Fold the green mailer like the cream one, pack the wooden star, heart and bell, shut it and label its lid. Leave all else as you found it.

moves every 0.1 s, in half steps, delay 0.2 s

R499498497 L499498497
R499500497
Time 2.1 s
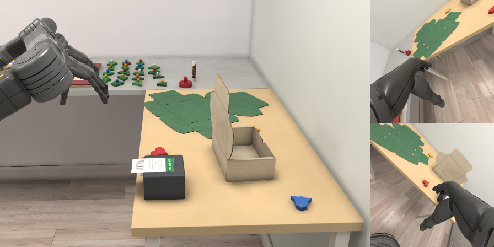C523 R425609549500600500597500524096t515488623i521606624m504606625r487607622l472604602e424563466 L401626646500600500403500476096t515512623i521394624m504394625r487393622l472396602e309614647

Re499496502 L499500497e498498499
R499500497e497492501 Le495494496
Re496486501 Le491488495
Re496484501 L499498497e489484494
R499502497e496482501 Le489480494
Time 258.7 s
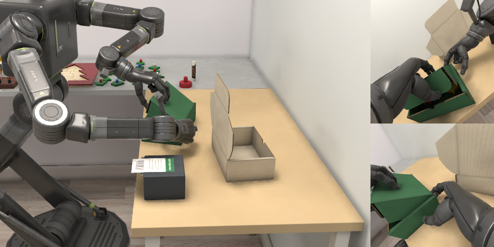C523 R491649579469557576593500538066t515507624i523589625m507587625r490541566l479539560e409612517 L476631598537593492410538520056t514490625i523420626m506420625r490460564l479461559e469577676

Ri501494500 L504518501502500507500t502490499m500504499r499499499l500500498
L501516503501500504500r500499498
Ri501494500 L497514503501500504500m500503500l500500497
Ri501494500 L494514504499500502500r500499498
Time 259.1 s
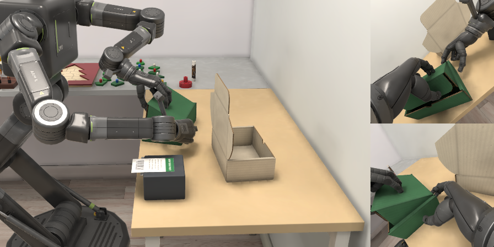C523 R491649579469557576593500537065t515507624i523588625m507587625r490541566l479539560e409612517 L476634598532594493408533520053t514489624i523422626m506421624r490459563l479461558e469577677

Ri501493500 L494512504r500499498l501499498
L495510503t500494500r500500497l501499498
L497506503t500496500i500499500m500502500r500500498l500499498
Lt500497500m500501500l500500499
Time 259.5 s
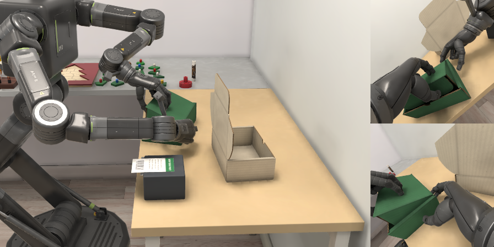C523 R491649579469557576593500537065t515507624i524588625m507587625r490541566l479539560e409612517 L475635598532594493408533520052t515488624i523422626m507420625r490458561l479460555e469578677

Lt500497500i500498500r499500501l500500501
R497498503i500493501 Li500499500r500500502
Lt500494500i500501500
Lt500490500i500502500m500503501r500500499
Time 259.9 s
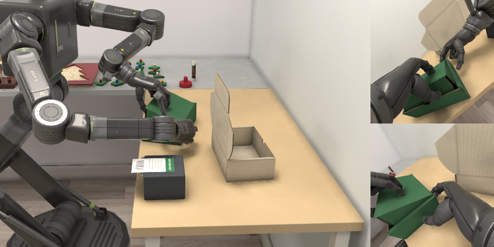C523 R491649579469557576593500537065t515507624i524587625m507587625r490541566l479539560e409612517 L475636598532595493408533521056t514491624i523420625m506420625r490459561l479460555e469579677

L501502503500502500500t500493500m500502500r500500499
L501502509499506497500t500498500i500500499m500501500
L502504513500510500500t500501500i500499500m500499500r500500501
L500502513503508509500t500502500i500498500m500498500
L498498508506504521500t500499500m500499500e503486516
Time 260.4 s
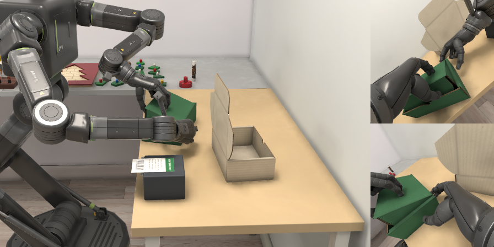C523 R491649579469557576593500537064t515507624i524586626m507587625r490541566l479539560e409612517 L475636599533594492409534523056t515491624i524421625m506420625r490459560l479460555e469578679

L495496503506500527500t499499500i500498500m500499500e503486511
Ri500497499 L493498502506500527500t499503500i500495500m500496500
L492502504507500525500t500507500i500488500m500490501r500500502l500500502
Ri500499499 L492506504507500523500t501504500i500488500m500489501r500501503l500501503
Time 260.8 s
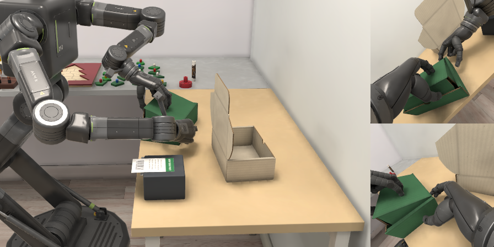C523 R491649579469557576593500538063t515507624i524583626m507587625r490541566l479539560e409612517 L474636600521598494406521526060t514493624i524419625m506417624r490459561l479460555e469576681

L497508503507500523500i500495500m500491501r500501503
Ri500500501 L497510501505500523500
L501512503505500523500i500502500r500500502l501500501
Ri500501500 L501510503506500521500m500500501l501500501
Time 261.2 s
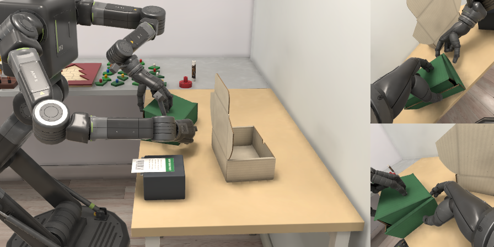C523 R491649579469557576593500538063t515507624i524584625m507587625r490541566l479539560e409612517 L473637600506600499404506526076t515498624i524407625m506406625r490460564l478461558e469576683

Ri500501500 L502508501507500519500m500501501
L502506501503500516500m500501501l500500501e501496498
Ri500502500 L500508500503500511500m499502501
L499508502
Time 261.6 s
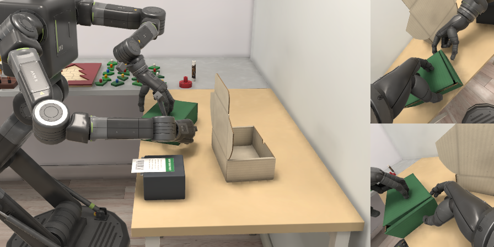C523 R491649579469557576593500538064t515507624i524585625m507587625r490541566l479539560e409612517 L473638600495600502404495526075t515498624i524409625m507406625r490460566l479461559e469576683

Lm500502500
L497500503
L497488503m500502500
L495472503m500503500
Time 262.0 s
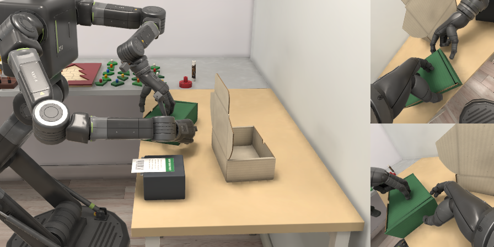C523 R491649579469557576593500538065t515507624i524586625m507587625r490541566l479539560e409612517 L474639600491600503404490526075t515498624i524409625m506407625r490460566l479461560e469576683

L492450504
L491442503m500501500
L492456504m500499500
Lm500499500
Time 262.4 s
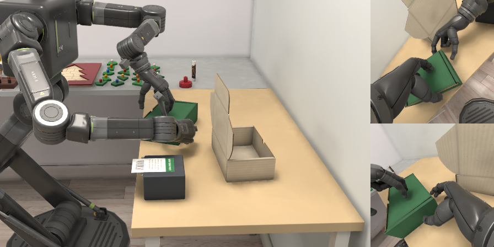C523 R491649579469557576593500538065t515507624i524587625m507587625r490541566l479539560e409612517 L473633600490599503404490526073t515498624i524409625m506410625r490460566l479461560e470572683

hold
L499498502
Li500501500m500501500
R499488497 L510496509499498491500t500494500i500506500m500506500
R501476492498500499500 L529494520497494478500t500488500i500512500m500512500
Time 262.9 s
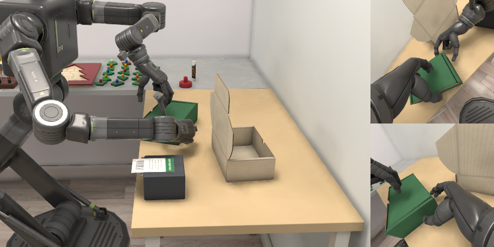C523 R491649579469557576593500538065t515507624i524587625m507587625r490541566l479539560e409612517 L472630601490599503404489526074t515498624i524409625m506409625r490460566l479461560e470571683

R503462484491498495500 L545492531498490466500t500488500i500512500m500512500
R502458482479494487500t500502500m500499500 L552490536498486461500t500489500i500512500m500512500e500486513
R502454482471490480500t500508500i500494500m500494500 L550492535498486461500t500490500i500510500m500507500
R500454481467488477500t500513500i500488500m500488500 L550492533498486461500t500492500i500505500m500505500
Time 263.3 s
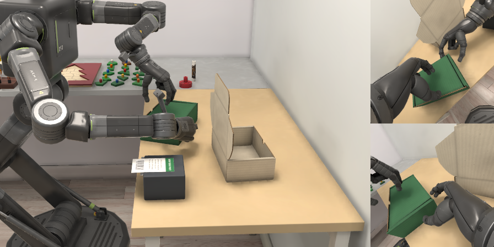C523 R492645577469560574592499539065t515507624i524587625m507587625r490541566l479539560e409609515 L479629604505600502402504522050t515486625i524421625m506422625r490460566l479461560e470570686

R500454481467488477500t500513500i500488500m500488500 L550494533498488461500t500497500i500503500m500504500
R500454481467488477500t500502500i500496500m500496500 L552492534498488461500t500501500i500501500m500501500
R500454481467490477500t501507499i499497499m500497499r500500499l500500499 L552494534498488461500t500495499i500504499m500503499r500500499l500500499
R499456483467490479500t500499500i500497500m500498500r499500500l501500500 L550494533497486463500t500498500i500501500m500501500r499500500l501500500e500502500
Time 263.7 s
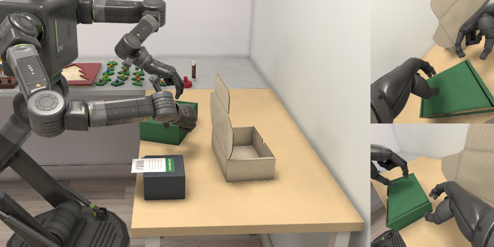C523 R492637572475578558589495546040t515520624i524575626m507575625r490541566l479539560e409601510 L490627610529596502405529513034t515478625i524429625m506429625r490460566l479461560e470570688

R497456482467488479500t500502500i500495500m500496500 L550494533498486461500t500495499i500502500m500503499l500500499e501502498
R497456482466488476500t500499501i500499501m500499501r500500501 L550494533498488461500t500501500i500499500m500500501r500500501l500500501e499506496
R499456483466488476500t501512498i499495499m499495499r500500499l500500499 L552494534498488461500i500499500m500499500e499512496
R499458483467488477500t500501500i500499500m500498500r501500500l500499500 L552496534498488461500e499516496
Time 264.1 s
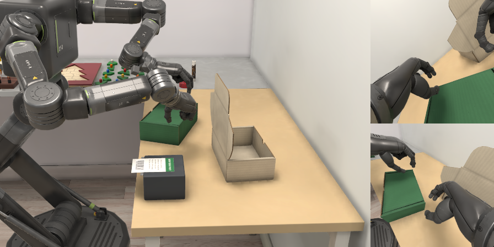C523 R493630568484591538584493554036t515521624i524571625m507572625r490540566l479539560e409595507 L501626616552586504414551505029t515475624i524431625m506431625r490460566l479461559e470570688

R498468487476492484500t500504499i500496499m500497499l500499500 L553496532498486461500e499530497
R498480493486496491500t500510498i500494499m500494499r500500498l500500498 L551496531498486461500e496542505
Rt499498501i500501500m500501501r499500500l500501500 L551496531497486463500e495544503
L552496534498488461500e492548504
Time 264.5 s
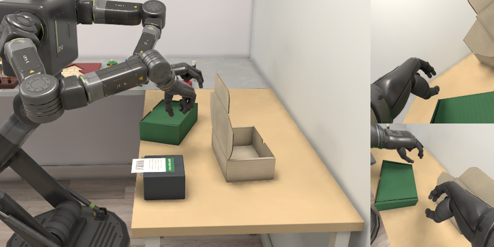C523 R493623564495598519580493560027t516526623i523568625m506569624r491540566l479538559e409591505 L512625622571570508430571498032t515476624i524430625m506430625r490460566l479461560e470575688

L540498526497492470500e493542502
Rm500501500r500500501l500500501 L520498515
hold
hold
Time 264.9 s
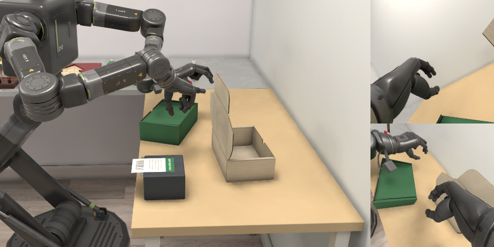C523 R493623564495598518579493560031t515524624i523569625m506570626r490540566l479539559e409590505 L521624628583554513447584492032t515476624i524430625m506430625r490460566l479461560e468582689

hold
hold
B498496499
B495489498
B492480498
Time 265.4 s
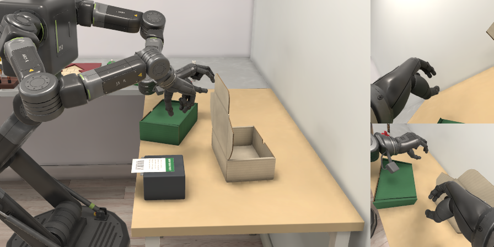C523 R493623563495598518579493560031t514524624i523570625m506570625r490540566l478539560e409590505 L521624628584553513447585492032t515476624i524430625m506430625r490460566l479461560e468582689

B488472497
B485465495
B482459494
B479453493
